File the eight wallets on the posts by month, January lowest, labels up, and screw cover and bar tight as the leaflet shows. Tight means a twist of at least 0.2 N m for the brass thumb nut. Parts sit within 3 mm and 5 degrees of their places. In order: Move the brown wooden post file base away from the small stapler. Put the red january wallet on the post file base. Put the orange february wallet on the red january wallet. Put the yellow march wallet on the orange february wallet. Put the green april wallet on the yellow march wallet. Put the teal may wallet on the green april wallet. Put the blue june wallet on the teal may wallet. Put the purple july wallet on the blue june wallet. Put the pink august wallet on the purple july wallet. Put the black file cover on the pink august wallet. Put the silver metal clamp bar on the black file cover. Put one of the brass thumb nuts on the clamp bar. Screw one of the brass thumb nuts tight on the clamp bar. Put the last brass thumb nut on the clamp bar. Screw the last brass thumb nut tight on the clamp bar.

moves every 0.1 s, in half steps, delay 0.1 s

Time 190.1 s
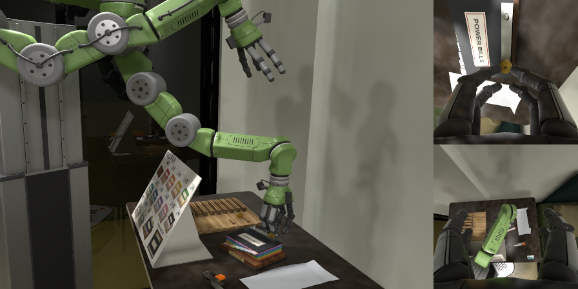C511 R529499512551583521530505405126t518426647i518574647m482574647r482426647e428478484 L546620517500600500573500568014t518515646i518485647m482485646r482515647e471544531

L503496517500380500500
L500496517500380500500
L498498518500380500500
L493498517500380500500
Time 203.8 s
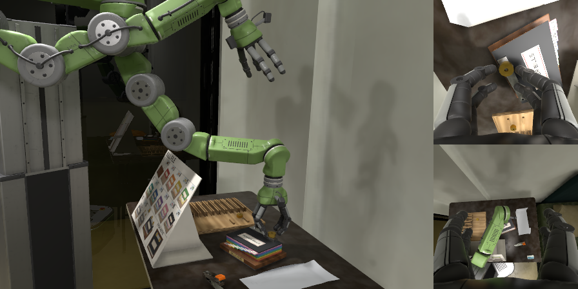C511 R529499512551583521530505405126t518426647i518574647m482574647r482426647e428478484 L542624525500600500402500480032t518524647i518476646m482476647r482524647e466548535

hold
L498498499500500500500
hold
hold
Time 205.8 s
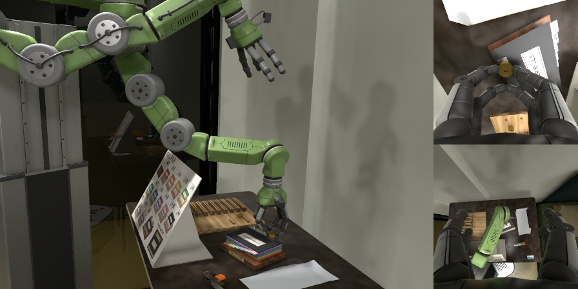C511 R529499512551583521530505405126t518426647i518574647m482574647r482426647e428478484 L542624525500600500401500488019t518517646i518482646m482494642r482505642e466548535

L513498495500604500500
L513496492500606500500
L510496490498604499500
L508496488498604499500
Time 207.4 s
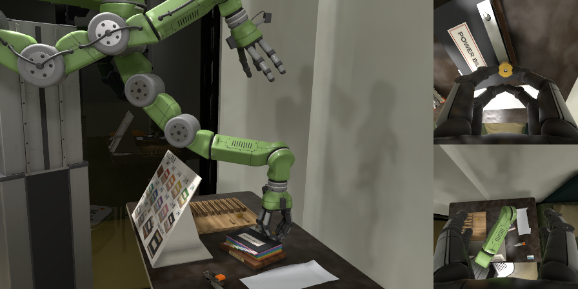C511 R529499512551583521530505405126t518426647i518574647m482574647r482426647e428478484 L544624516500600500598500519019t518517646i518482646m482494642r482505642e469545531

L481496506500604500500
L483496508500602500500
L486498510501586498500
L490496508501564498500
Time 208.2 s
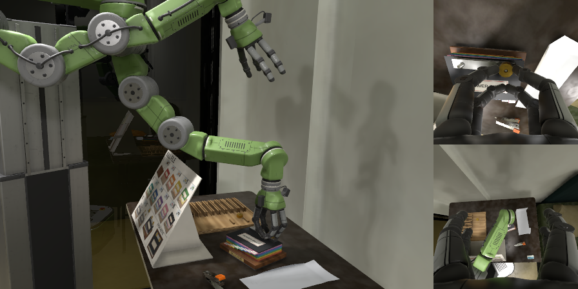C511 R530499512551583521530505405126t518426647i518574647m482574647r482426647e428478484 L540624518500600500564500423020t519517647i518482646m482494642r482505642e465547532

Lt499486495i501519493m500509496r500491496
Lt500495498i500506498m500503498r500497498
Lt500501500i500499500m500499500r500501500
Lt500501500i500499500m500499500r500501500
L496498499t500501500i500498500m500498500r500502500
Lt500502500i500498500m500498500r500502500
Lt500505499i500495500m500492501r500508501
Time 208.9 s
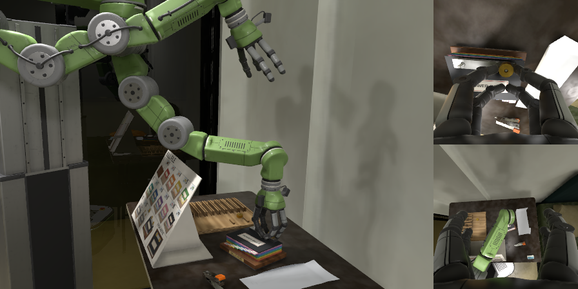C511 R529499512551583521530505405126t518426647i518574647m482574647r482426647e428478484 L539624518500600500564500423025t519520647i518479646m482492643r482508643e465547532

Lt500506499i500495500m500488502r500513502
Lt499503500i500497500m500488503r500513503
Lm500491502r500509502
Lm500494502r500505502
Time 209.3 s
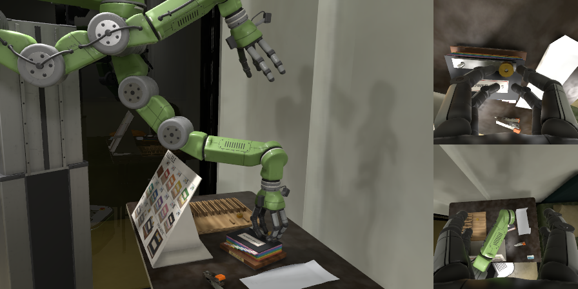C511 R529499512551583521530505405126t518426647i518574647m482574647r482426647e428478484 L539624518500600500564500423034t519525647i518475647m482481645r482520645e465547532

Lr500503501
hold
Lm500499500
Lr500501500
L497498501500496500500t500499500m500501500r500499500
L499498497500476500500i500501500m500501500r500499500
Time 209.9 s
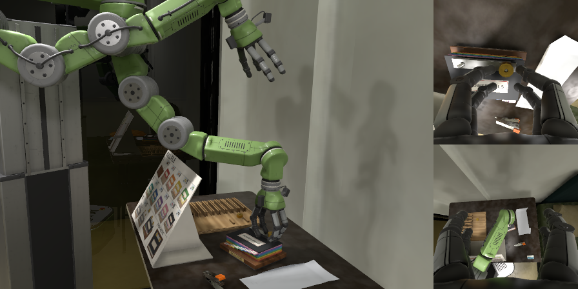C511 R529499512551583521530505405126t518426647i518574647m482574647r482426647e428478484 L539624518500600500564500423034t518525647i518475647m482476646r482524646e465547532

L502498494500458500500t500496500i500503500m500502500r500498500
L501498496500466500500t500494500i500505500m500505500r500495500
L497498498t500494500i500505500
Lt500495500i500505500m500505500r500495500
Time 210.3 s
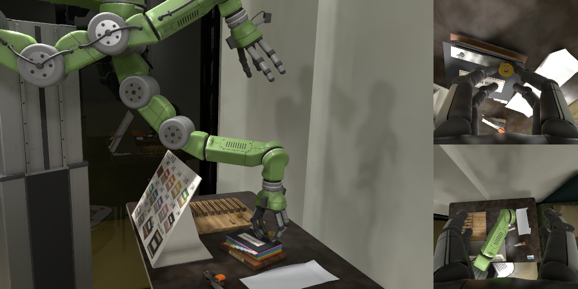C511 R530499512551583521530505405126t518426647i518574647m482574647r482426647e428478484 L540624517500600500580500439025t518520647i518479647m482480646r482520646e465546532

Lt500498499i500501500m500501500r500499500
Lt500493497i500508497m500507497r500493497
Lt500487495i500517494m500515494r500484494
L497498501t500479490i500528487m500526487r500474487
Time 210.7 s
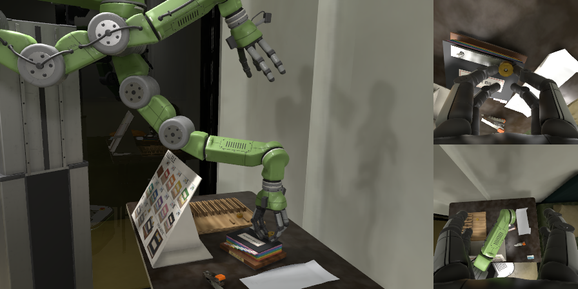C511 R529499512551583521530505405126t518426647i518574647m482574647r482426647e428478484 L540624517500600500579500439021t518518647i518481646m482485645r482515645e465546532

L497498501501502498500t500473486i500535481m500529483r500471483
L496496502501518498500m500522487r500479487
L492496504500530500500t500473486i500536480m500522487r500478487
L493496503500524500500
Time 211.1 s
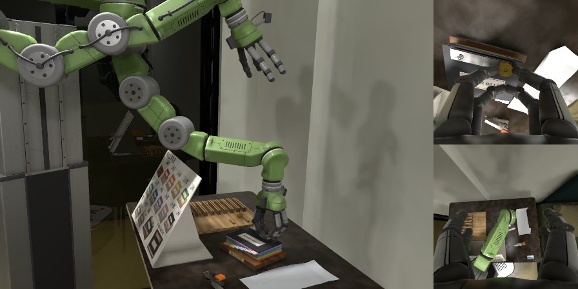C511 R530499512551583521530505405126t518426647i518574647m482574647r482426647e428478484 L540625517500600500574500433019t519517646i518482646m482495641r482505641e465547532

L496496502
hold
hold
L496496502500508500500
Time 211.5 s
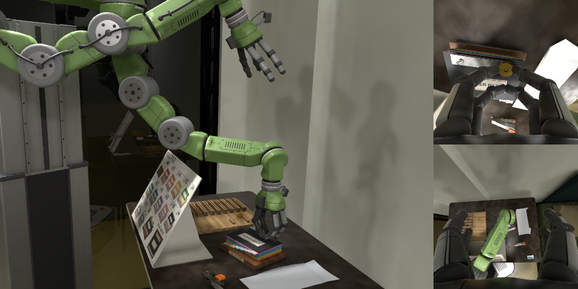C511 R530499512551583521530505405126t518426647i518574647m482574647r482426647e428478484 L540625517500600500569500428019t519517646i518482646m482495641r482505641e465547532

L496496502500512500500
L496496502500510500500
hold
hold
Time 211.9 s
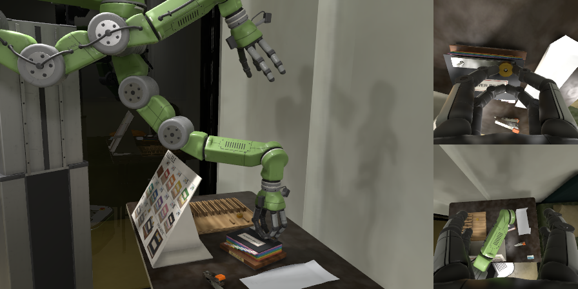C511 R529499512551583521530505405126t518426647i518574647m482574647r482426647e428478484 L539625518499600500565500424019t519517646i518482646m482495641r482505641e465547532

L496496502501506498500
L496496502501510498500
hold
hold
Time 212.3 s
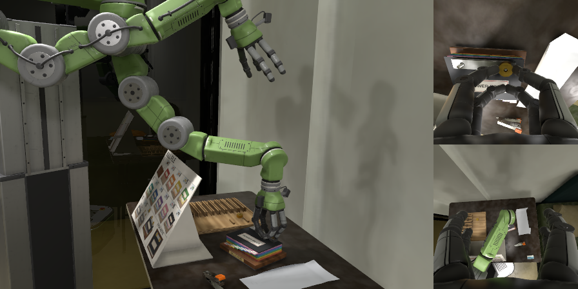C511 R530499512551583521530505405126t518426647i518574647m482574647r482426647e428478484 L539625518500600500562500421019t519517646i518482646m482495641r482505641e464547532

L496496502500506500500
L496496502500508500500
hold
Lt499473487i501536480m500522487
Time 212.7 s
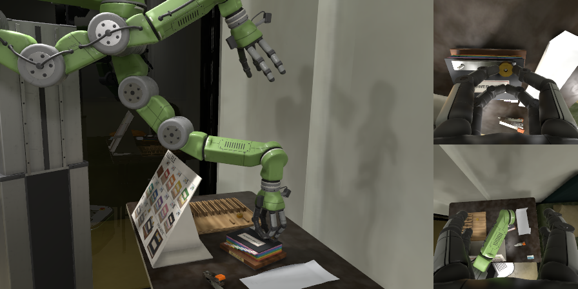C511 R530499512551583521530505405126t518426647i518574647m482574647r482426647e428478484 L539625518500600500559500420019t519517646i518482646m482495641r482505641e464547532

Li501536480
Li501536480
Li501536480
Li502536480
Li502536480
L496496502500506500500i502536480
L496496502500510500500i502536480
Li502536480
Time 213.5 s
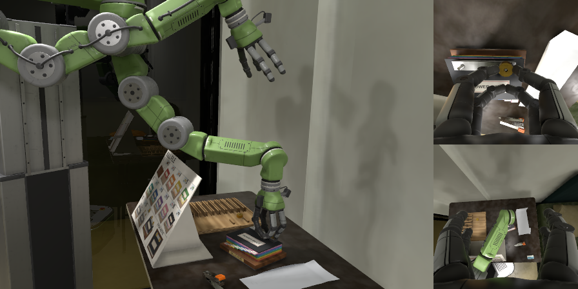C511 R530499512551583521530505405126t518426647i518574647m482574647r482426647e428478484 L539625518499600500558500419019t519517646i518482646m482495641r482505641e464547532

Li502536480
Li502536480
Li502536480
Li502536480
Li502536480
Li502536480
L496496502501504498500i503536480
L496496502501508498500i503536480
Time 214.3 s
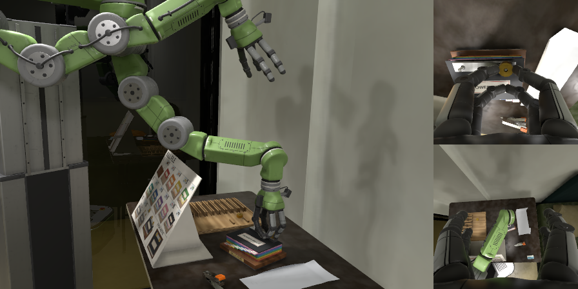C511 R530499512551583521530505405126t518426647i518574647m482574647r482426647e428478484 L539625518499600500556500417019t519517646i518482646m482495641r482505641e464547532

Li503536480
Li503536480
Li503536480
Li503536480
Li503536480
Li503536480
Li503536479
L497496501500504500500i503536479
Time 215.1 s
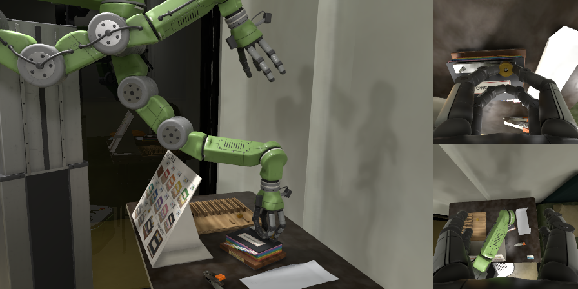C511 R530499512551583521530505405126t518426647i518574647m482574647r482426647e428478484 L539625518500600500554500416019t519517646i518482646m482495641r482505641e464547532

L498496503500506500500i503536480
Li504536480
Li504536479
Li504536479
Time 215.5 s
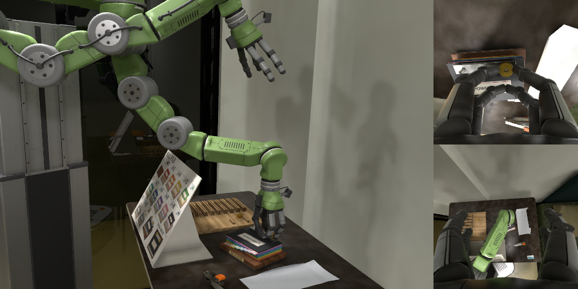C511 R529499512551583521530505405126t518426647i518574647m482574647r482426647e428478484 L539625518500600500552500415019t519517646i518482646m482495641r482505641e464547532

Li504536479
L497496501i504536479
Li504536479
Lt499479491i503529486m500517491r500483491
Lt500493497i501510496m500506497r500494497
Lt500501500i500499500m500499500r500501500
Lt500501500i500499500
Lt500501500i500499500m500499500r500501500
Lt500502500i500498500m500498500r500502500
Lt500505500i500495500m500492501r500508501
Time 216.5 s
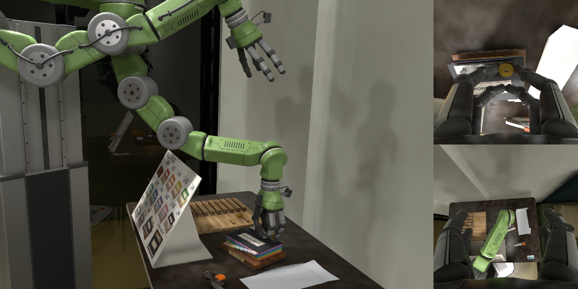C511 R529499512551583521530505405126t518426647i518574647m482574647r482426647e428478484 L539624518500600500552500414024t520520647i518480646m482493642r482507642e464547532

Lt499505500i500494500m500488503r500512503
Lt499503500i500497501m500488504r500512504
Li500499500m500490503r500510503
Lm500494502r500506502
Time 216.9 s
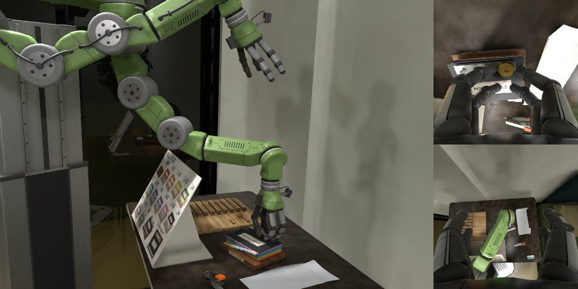C511 R529499512551583521530505405126t518426647i518574647m482574647r482426647e428478484 L539624518500600500551500414034t519525647i518475646m482482644r482518644e464547532

Lm500496501r500504501
L497498501
hold
hold
L499498497500478500500t500499500i500501500r500499500
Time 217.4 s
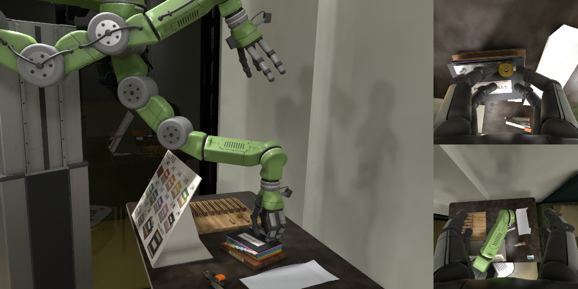C511 R529499512551583521530505405126t518426647i518574647m482574647r482426647e428478484 L539624518500600500551500414034t519525647i518475646m482476646r482524646e464547532

L501498496500460500500t500497500i500502500m500502500r500498500
L501498496498470499500t500494500i500504500m500504500r500495500
Lt500494500i500504500m500504500
Lt500495500i500504500m500504500r500495500
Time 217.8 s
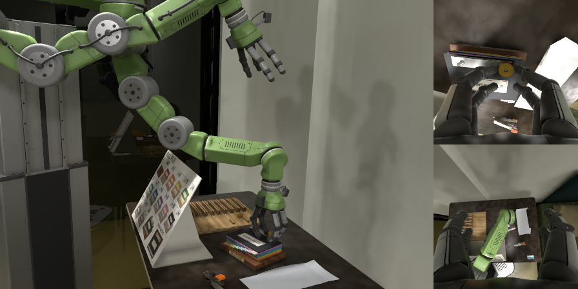C511 R529499512551583521530505405126t518426647i518574647m482574647r482426647e428478484 L540625518500600500567500426027t519521647i518478646m482478646r482521646e465547532

Lt500499499i500504500m500504500r500496500
Lt500498499i500501500m500501500r500499500
Lt500492497i500509497m500508497r500492497
Lt500486495i500517493m500516493r500484493
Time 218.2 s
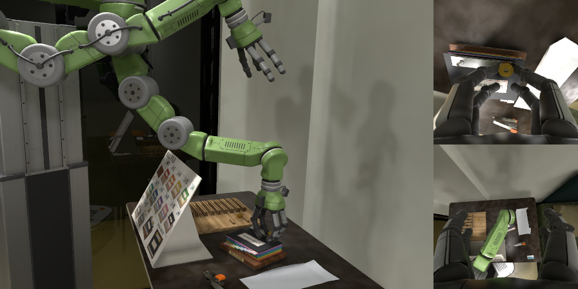C511 R529499512551583521530505405126t518426647i518574647m482574647r482426647e428478484 L539625518500600500567500426023t519519647i518480646m482482646r482517646e465547532

Lt500480492i500525489m500523489r500477489
Lt500474487i500533482m500526485r500474485
L494496501501502498500t500474487i500534482m500521488
L493496503501516498500t500473486i500536480m500522487r500478487
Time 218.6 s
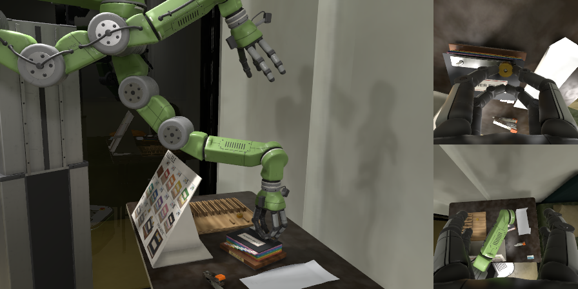C511 R530499512551583521530505405126t518426647i518574647m482574647r482426647e428478484 L540625517500600500567500426019t519517646i518482645m482494641r482505641e465547532

L494496505500530500500
L495496504500524500500
hold
hold
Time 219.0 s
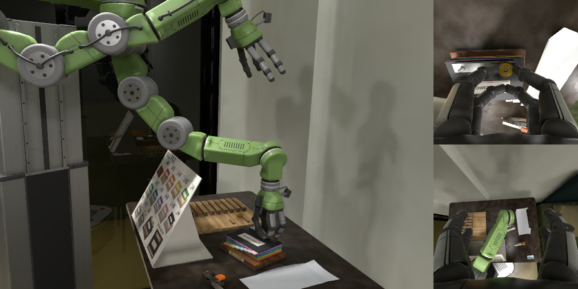C511 R529499512551583521530505405126t518426647i518574647m482574647r482426647e428478484 L539625518500600500555500417019t520517646i518482645m482495641r482505641e464547532

hold
L496496502500506500500
L496496502500512500500
L496496502500510500500
hold
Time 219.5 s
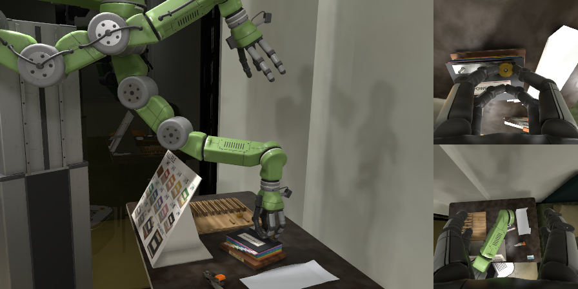C511 R530499512551583521530505405126t518426647i518574647m482574647r482426647e428478484 L539625518500600500552500415019t520517646i518482645m482495641r482505641e464547532

hold
L497496501501502498500
L497496501501504498500
hold
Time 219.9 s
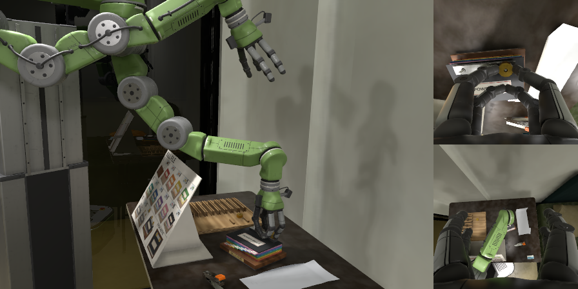C511 R530499512551583521530505405126t518426647i518574647m482574647r482426647e428478484 L539625518500600500550500414019t520517646i518482645m482495641r482505641e464547532

hold
Li501536481r500478487
Li501536481
Li502536481
Lt498473486i502536480
Lt499479490i501528486m500517491r500483490
Lt500493498i501510497m500506498r500494498
Lt500501500i500499500m500499500r500501500
Lt500501500i500499500r500501500
Lt500501500i500499500m500499500r500501500
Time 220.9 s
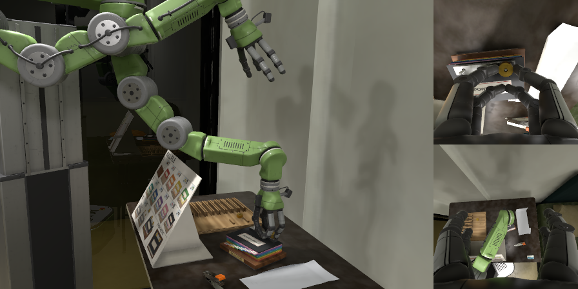C511 R529499512551583521530505405126t518426647i518574647m482574647r482426647e428478484 L539624518500600500550500413023t520519647i518480646m482493642r482506642e464547532

Lt500502500i500499500m500498500r500502500
Lt499505500i500495500m500493501r500508501
Lt499506500i500493500m500489503r500513503
Lt499503499i500495500m500488503r500513503
Lt499501500i500499500m500490503r500510503
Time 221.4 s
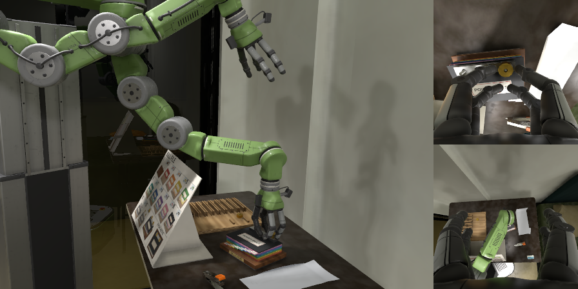C511 R529499512551583521530505405126t518426647i518574647m482574647r482426647e428478484 L539624518500600500549500413032t520524647i518476646m482487643r482513643e464547532

Li500502500r500506502
Lm500496501r500504501
Lm500498501
hold
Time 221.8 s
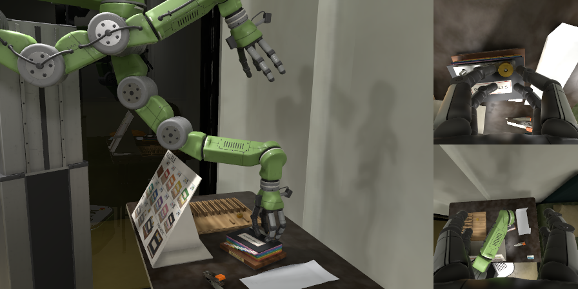C511 R529499512551583521530505405126t518426647i518574647m482574647r482426647e428478484 L539624518500600500549500413033t519525647i518476646m482476646r482524646e464547532

hold
L498498499500478500500t500497500i500502500m500502500r500497500
L501498496500458500500t500493498i500509498m500509498r500491498
L499496494500468500500t500495500i500504500m500504500r500496500
Lt500496501i500504501m500504501r500497501
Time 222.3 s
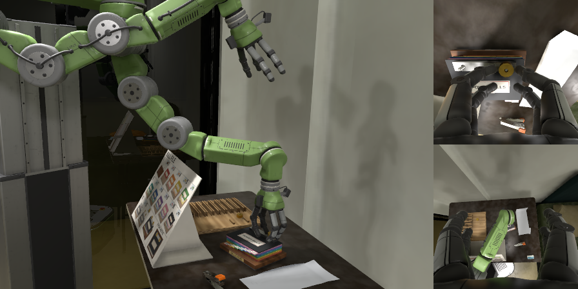C511 R529499512551583521530505405126t518426647i518574647m482574647r482426647e428478484 L539625518500600500562500421028t519522646i518478646m482478646r482521646e464547532

L497496501500498500500t500501501i500499501m500500501r500500501
Lt500491496i500514495m500514495r500486495
Lt500482492i500526488m500526488r500474488
Lt500477489i500531484m500530484r500471484
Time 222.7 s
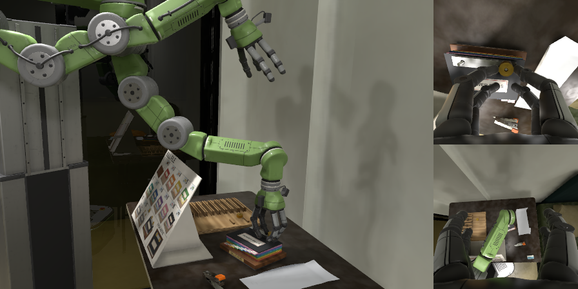C511 R529499512551583521530505405126t518426647i518574647m482574647r482426647e428478484 L539624518500600500566500425022t519519647i518481646m482484646r482516646e464547532

Lt500476488i500532482r500479487
L497496501500504500500t500473487i500535481m500523487r500477487
L496496502500518500500
L495496504500530500500
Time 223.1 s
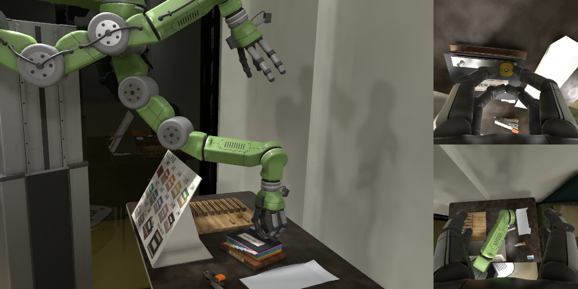C511 R530499512551583521530505405126t518426647i518574647m482574647r482426647e428478484 L539625518500600500565500424019t519518646i518483645m482495641r482505641e464547532

L495496504501522498500
L496496502501510498500
hold
hold
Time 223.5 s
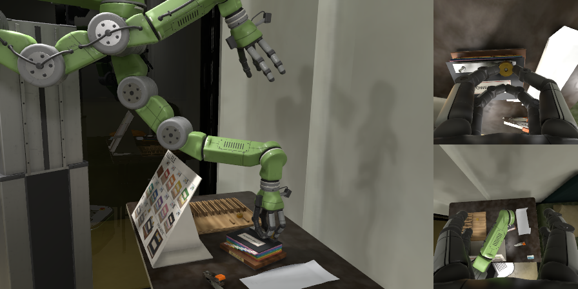C511 R529499512551583521530505405126t518426647i518574647m482574647r482426647e428478484 L539624518500600500554500416019t520517646i518483645m482495642r482505641e464547532

L496496502500506500500
L496496502500510500500
L496498502500508500500
hold
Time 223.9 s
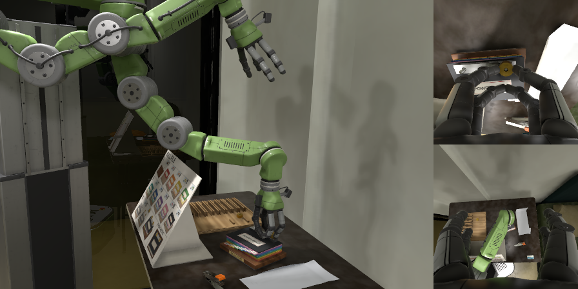C511 R530499512551583521530505405126t518426647i518574647m482574647r482426647e428478484 L539624518500600500551500414019t520517646i518483645m482495642r482505641e464547532

hold
L499496502500504500500
Li501536480
hold
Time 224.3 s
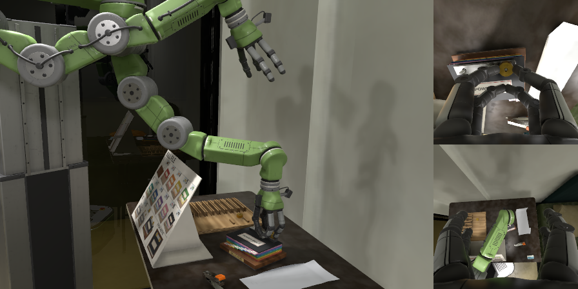C511 R529499512551583521530505405126t518426647i518574647m482574647r482426647e428478484 L539624518499600500549500413019t520517646i518483645m482495642r482505641e464547532

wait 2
Lt499486495i501520492m500512494r500488494
Lt500501500i500501500m500501500r500499500
Li500499500m500499500r500501500
L497498501t500501500i500499500m500499500r500501500
Lt500501499i500499499m500499499r500501499
Lt500502500i500498500m500498500r500502500
Lt499505500i500494500m500489502r500511502
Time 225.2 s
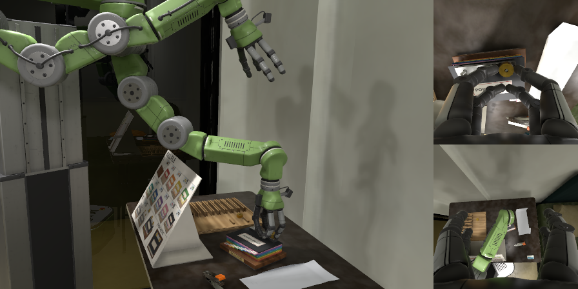C511 R529499512551583521530505405126t518426647i518574647m482574647r482426647e428478484 L539624519500600500548500413024t520520646i518480646m482493643r482507642e464547532

Lt499505500m500487503r500513503
Lt499503500i500497500m500487503r500513503
Lt499500500m500492502r500508502
Li500500501m500495502r500505502
